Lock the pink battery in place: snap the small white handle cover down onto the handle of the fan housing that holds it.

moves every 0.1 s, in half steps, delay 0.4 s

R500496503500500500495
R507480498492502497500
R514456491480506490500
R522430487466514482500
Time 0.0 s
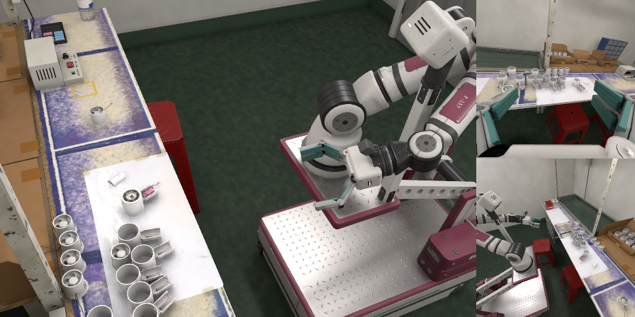C546 R536681411405529493488484598120e649634478

R526408485452520477500e468460536
R523424490462516481500e493490520
R511464496483508492500e517518498
Re526532485
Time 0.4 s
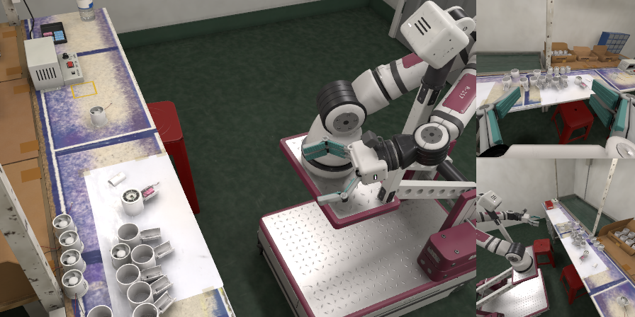C546 R539675409406533493491495599115e647631480

R503482500491506498495e521526488
R516432495465518486500e502502497
R523404492450526480500e490488497
R515436496468518486500e501502488
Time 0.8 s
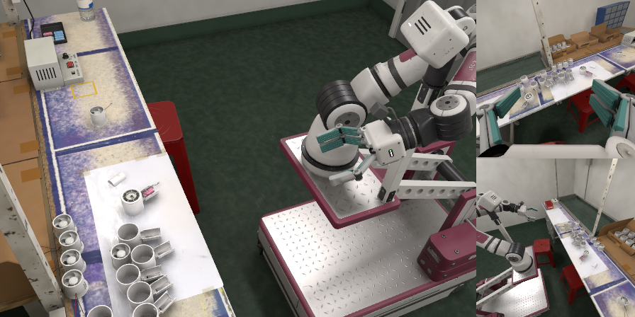C546 R542663407410542493501517599115e644627485

R503480500491506496500e517522480
R502490501496502499495e521528478
R508448503474516491500e505508476
R515396504451532478495e484484468
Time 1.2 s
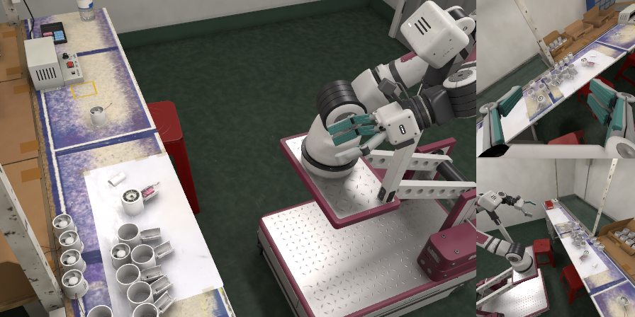C546 R545650405413550493516540590110e645628483

R510372510440542473500
R500372520440548473496
R480376537440552473500
R458390553442554474495e439452455
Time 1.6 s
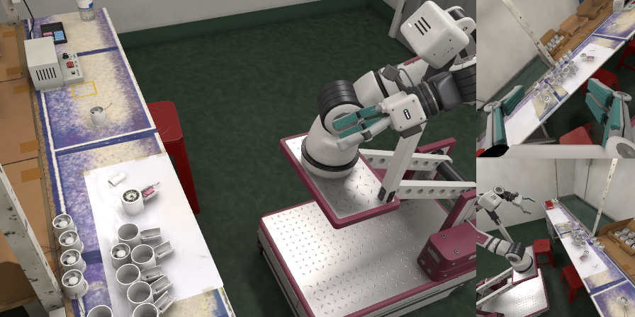C546 R547642405416554494527551582102e648632479

R429424569445556474500e438456456
R415460574451556476500
R440484553468538483500e456468495
R478494523e477478520
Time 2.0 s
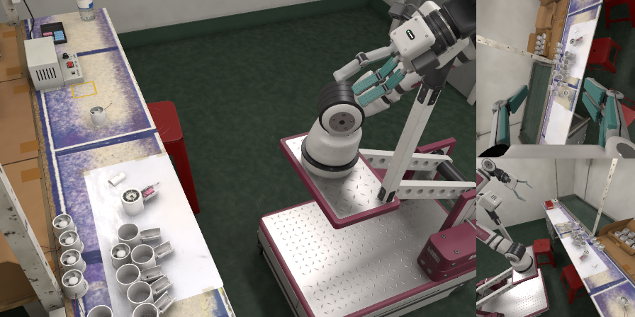C546 R545616410427568495562569538093e639623470

Re490484530
R487502510496508499495e488484523
R448518536477532488500e474482498
R426530552467546480500e461478486
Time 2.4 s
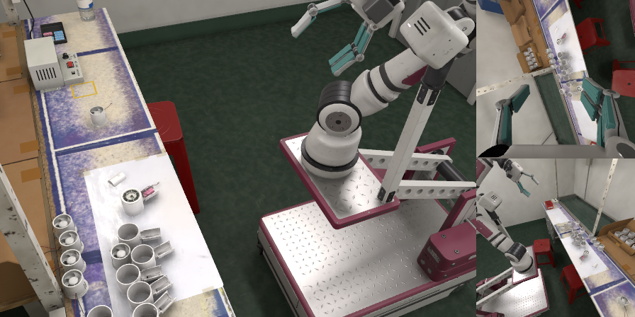C546 R532608422437578495578563494090e627615464

R451520536480530487500e470480507
Re483484530
Re488486539
Re487486540
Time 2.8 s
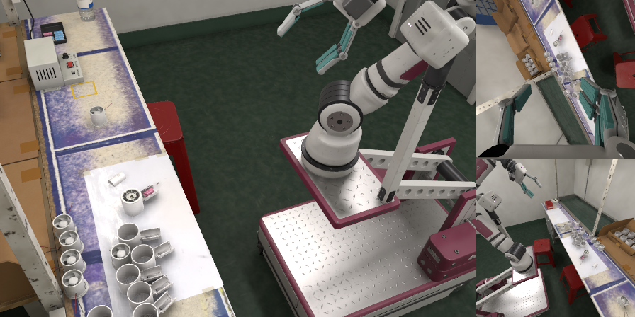C546 R522612428443582497579554470085e620610467

Re484486538
R487508510492510497495e476486535
R448534533477536488500e469484512
R416558552465558484493e461482488
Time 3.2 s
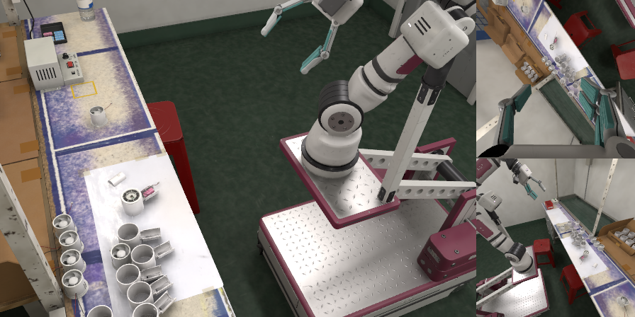C546 R520613430444583497578552466085e618607472

R407570555462566484500e453480492
R409576552462568487495e450480493
R410580550460570493500e453482500
R412584547461570498495e455486496
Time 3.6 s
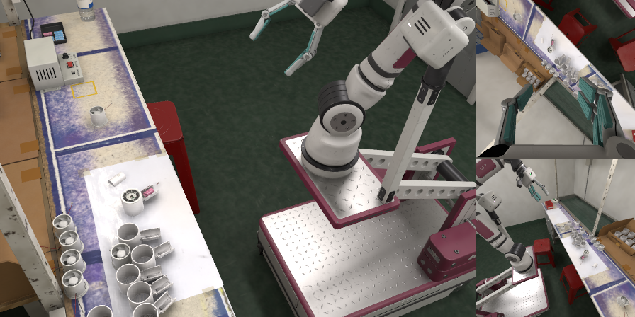C546 R512618434448586497573543447077e612604478

R413588543463570500500
R414586541463570500495
R417588541463568500500
R418592539463570500496
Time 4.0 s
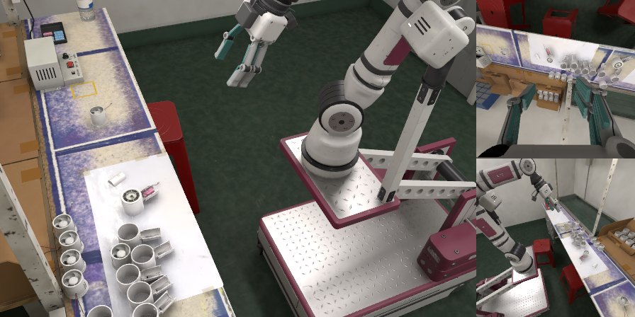C546 R492636444454589497537516408067e602599477

R420594537463570500500
R419596535463570500500
R422594534464570501500
R420598533463570500495
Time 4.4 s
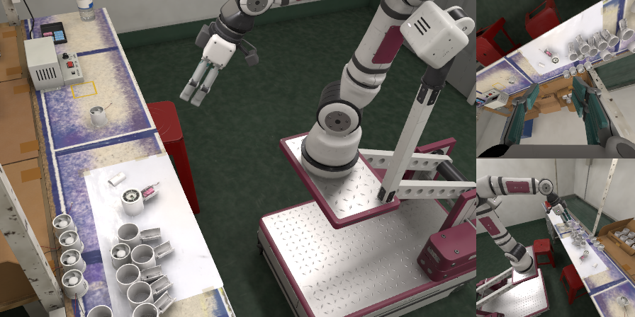C546 R474656453455589497485489402057e589596475

R423596530463568500500
R426598529463568500500
R426600529463570500500
R427600528463570500500
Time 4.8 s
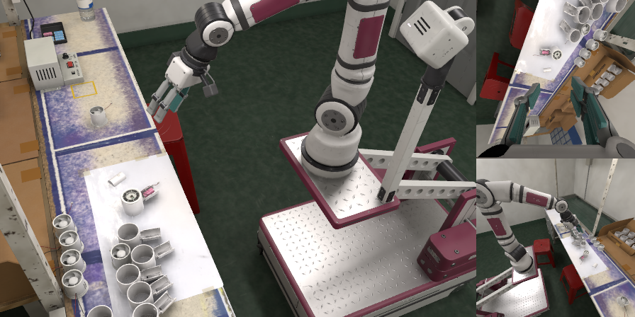C546 R456678460454589498438467429052e568594480

R427600528464570501500
R428602526466568495500
R431604526472564481500e380568510
R434602528478558466500
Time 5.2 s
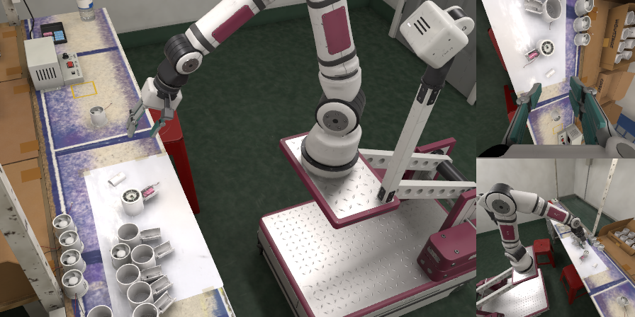C546 R439701467455589497413455481050e541598491

R441598529486552455500
R453588522492544451500
R467568518497534458500
R479544512500522470500
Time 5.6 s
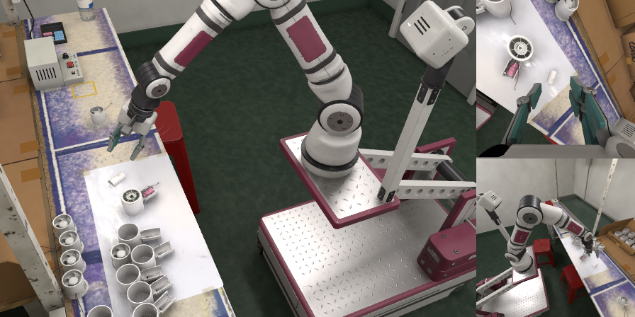C546 R424724472464593498412467535050e516610493

R492518504500510487500
hold
hold
hold
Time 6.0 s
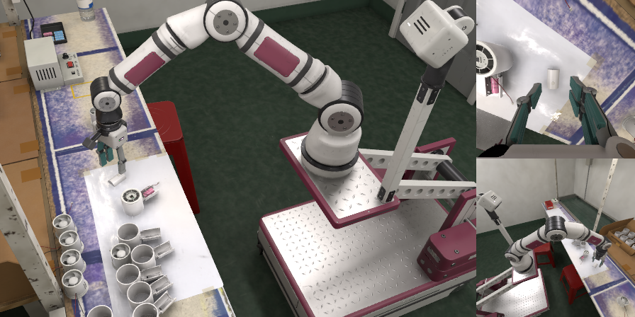C546 R414742477497600500421498562050e491633494

hold
hold
R500494500
R500492500
hold
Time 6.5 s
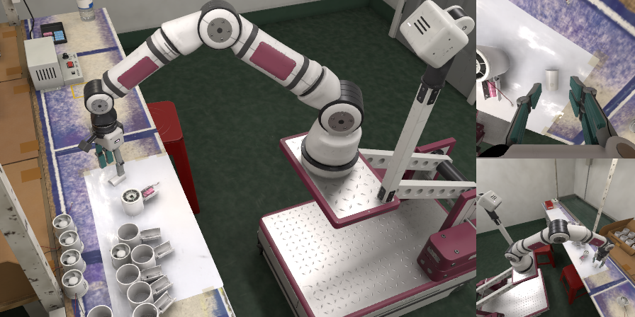C546 R414743477500600499423500564050e488638494

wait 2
R508512496
R512530491501500498500e491514498
R509538492501502498500e488520499
R506534495
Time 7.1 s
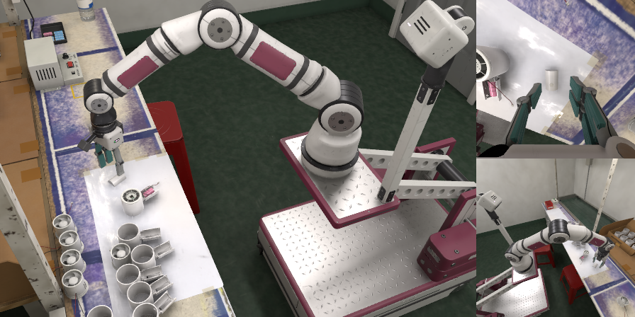C546 R413743477500600499423500564050e488638494

R506524499
R503512500
hold
hold
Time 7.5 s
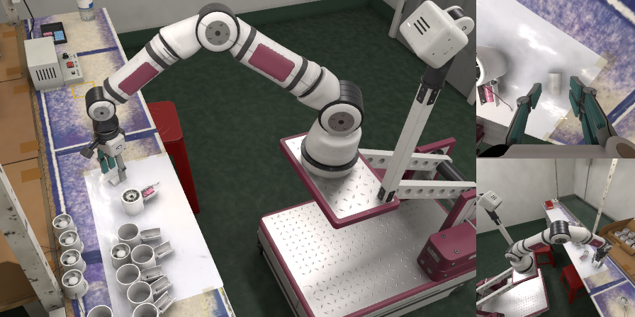C546 R415749476500600500423500564050e487640494

R502496501502500501472
hold
hold
hold
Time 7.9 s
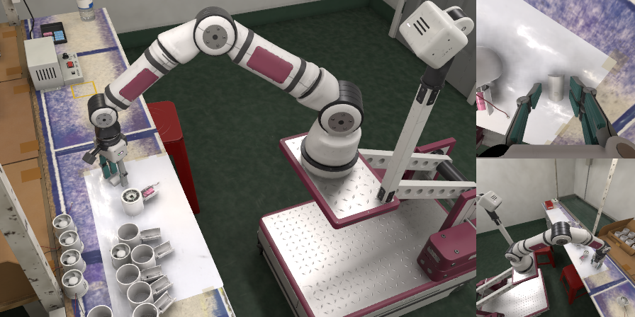C546 R415753475501600500423500564050e486642493

R500492500
R500476500500500500495
R503456500500498500500
R508442496500484500500
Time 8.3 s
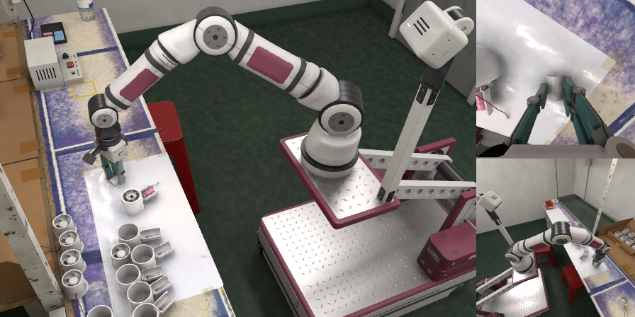C546 R415753476500600501423500564027e486642493

R513442492500472500500
R512460494500480500500
hold
hold
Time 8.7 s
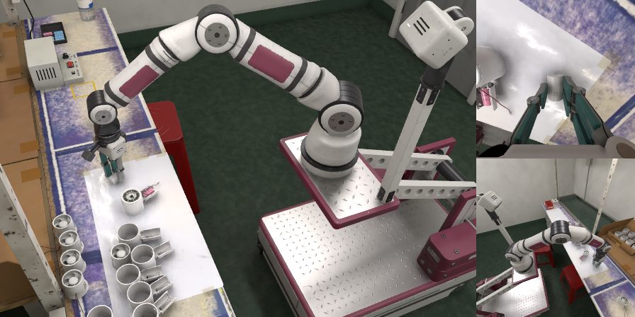C546 R415748475500600501423500564027e487640493

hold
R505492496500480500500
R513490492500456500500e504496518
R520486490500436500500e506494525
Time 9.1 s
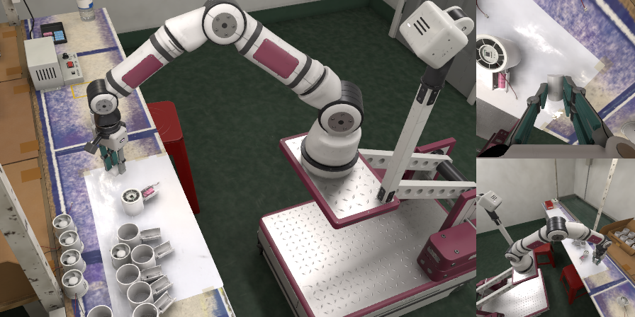C546 R417741474500600501415500553027e490635493

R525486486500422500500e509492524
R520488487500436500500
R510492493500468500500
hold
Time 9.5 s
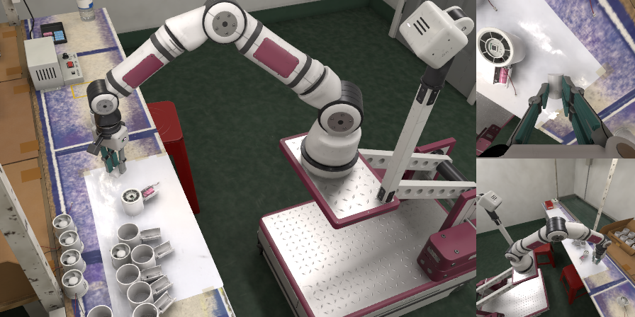C546 R418740473500600501408500539022e491634495

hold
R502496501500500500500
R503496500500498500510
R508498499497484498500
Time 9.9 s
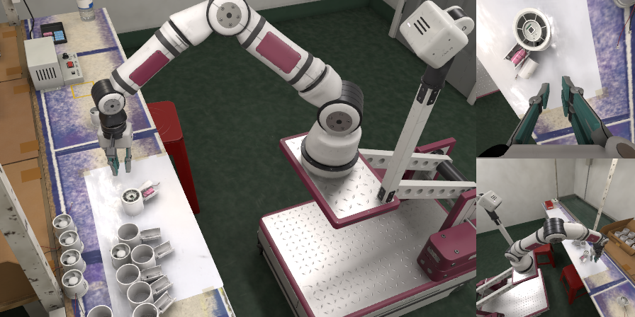C546 R421738471500600501400500497022e493633498

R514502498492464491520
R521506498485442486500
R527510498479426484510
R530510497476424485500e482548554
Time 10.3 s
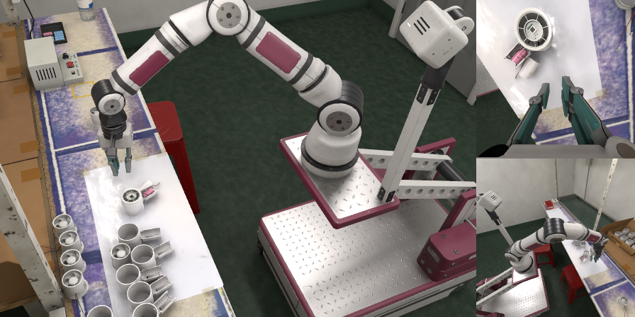C546 R422739471500600501400500496022e492633499

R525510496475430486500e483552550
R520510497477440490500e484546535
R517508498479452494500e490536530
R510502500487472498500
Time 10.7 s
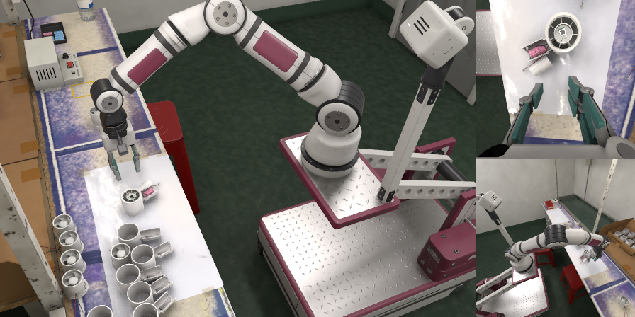C546 R426740471511599492410506456052e490638506

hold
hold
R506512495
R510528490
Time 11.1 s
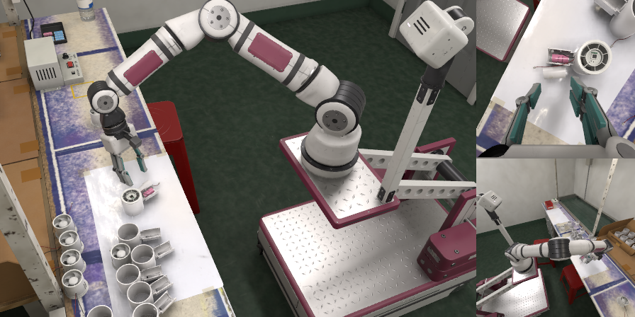C546 R430743470524596483439501420052e487647515

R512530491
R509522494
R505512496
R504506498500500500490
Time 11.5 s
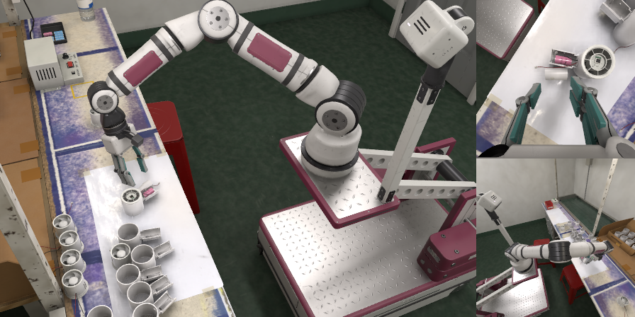C546 R431745470525595482443500418052e487649515

hold
hold
hold
hold
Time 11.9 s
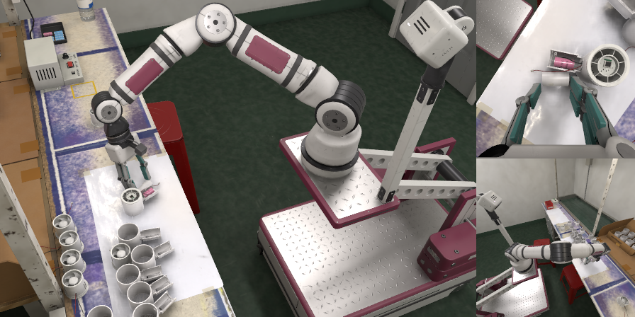C546 R432751468525595482443500418052e486651515

R496492505
R492488511500500503497
R487486518508500516500
R486484522520498530500
R492486521530500543500e535422466
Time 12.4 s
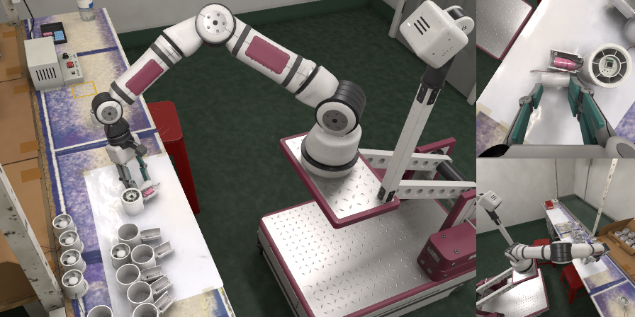C546 R432751468525595482443500418045e486651515

R495490516536500549500
R500492513532500547500
R504494505527500540500
R506496502516500522500
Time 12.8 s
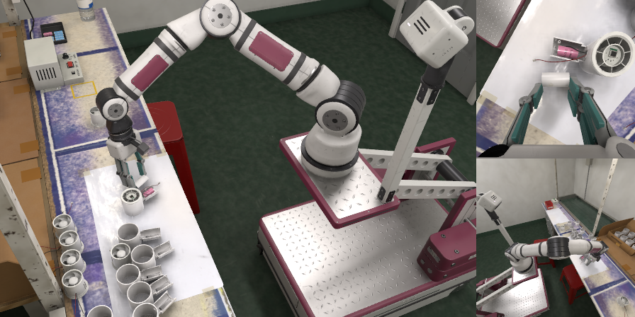C546 R429749472510599492443499418045e488645514

R503494500
R500496503502500501500
hold
hold
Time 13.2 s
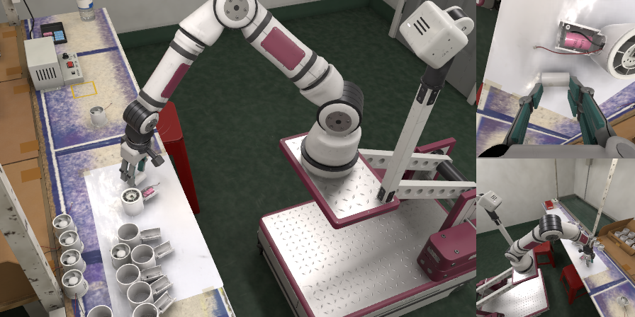C546 R429748474478597514444499417045e497627497

R502496501
hold
R503500500505500506500
R507508498512500517500
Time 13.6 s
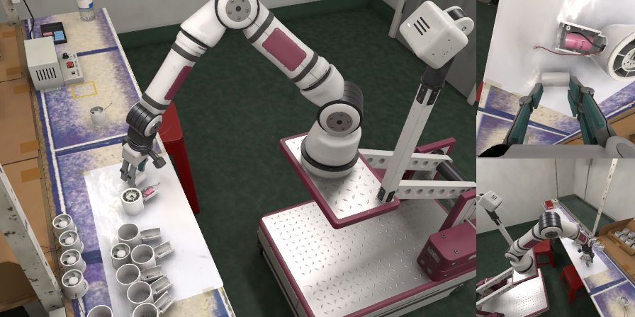C546 R429748475478596515444499417045e497627496

R508510493514500521500
R506506495511500518500
R505502496506500512511
R504498498
R502496501502500501500
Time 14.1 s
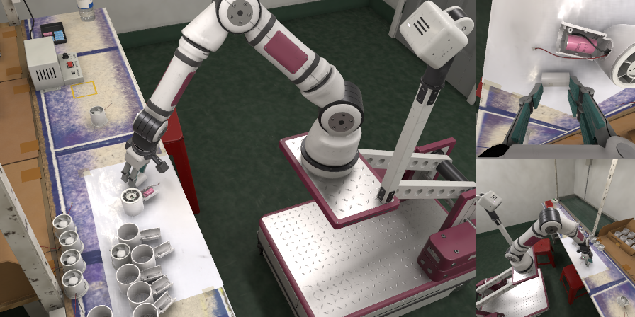C546 R430750474470593520444500417045e498626491

hold
R503488500
R503472500
R502464501493510500500
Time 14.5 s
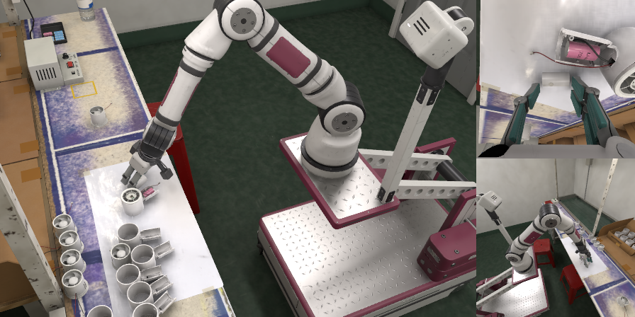C546 R430751474463590524443499417056e499624482

R502468501483530500500e510490530
R502480501474550498494e500498533
R502490501467566498500e494506531
R502496501465576496500e490510530
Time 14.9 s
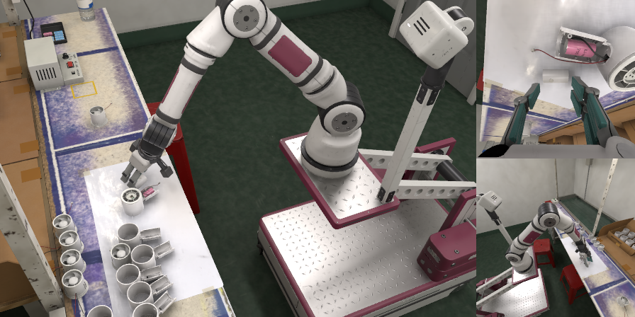C546 R430747474464590524443499418056e500623482

R503498500468578493500
R503496500469580492500
R503496500471582488500
R503496500477578488500e486518519
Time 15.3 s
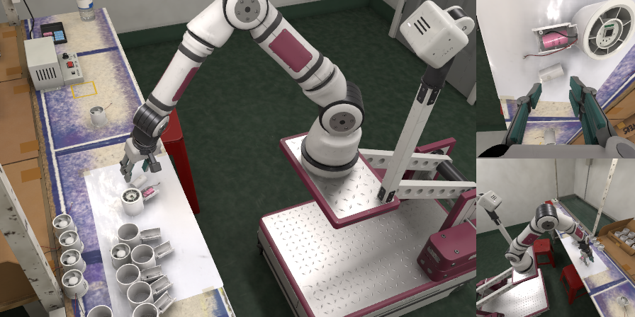C546 R430744474474595518415486449050e501622488

R502496501480574487500
R502498501484564488500
R502498501490552490500
R502498501493534492500
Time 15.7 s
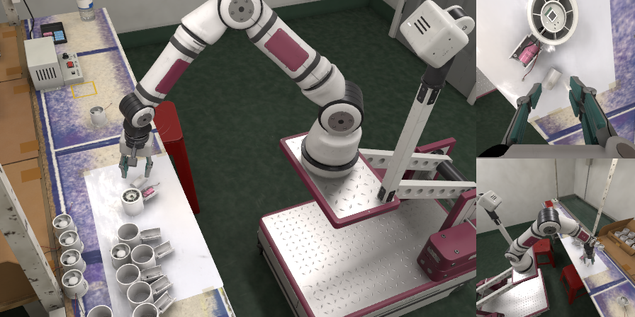C546 R431744473489599508401488511050e499624493

R501496498497514498500
hold
R503496500
hold
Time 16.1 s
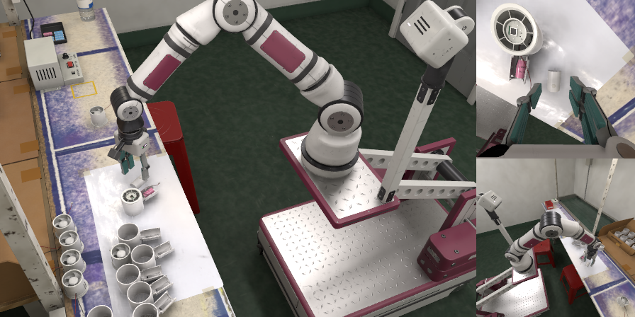C546 R431745473500600500417500556050e496628495

hold
R503524500500500500500
R504548498
R504542498e480526503
R503516500500500500500
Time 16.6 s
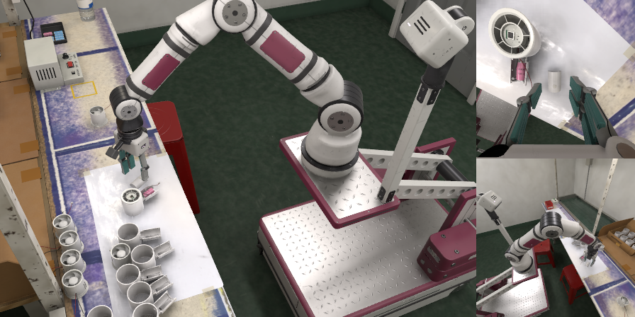C546 R431744473500600500417500556050e496628495

R502504501
hold
hold
R502496501500500500472
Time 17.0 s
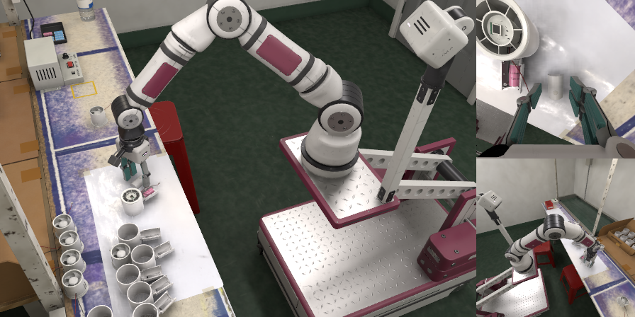C546 R431753473500600500417500556050e493632495

hold
hold
R501496498
R501492498
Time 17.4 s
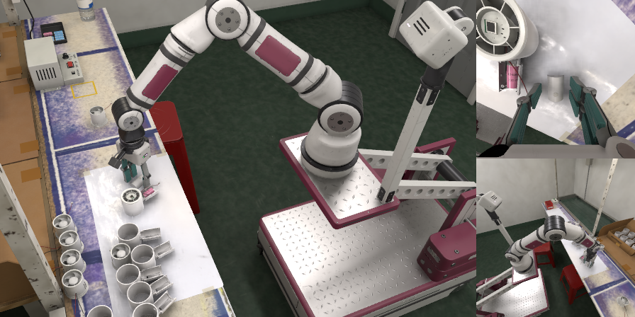C546 R431753473500600500417500557050e492632495

R502476501500500500494
R503458500500498500500
R505442494500484500500
R508440489500472500500
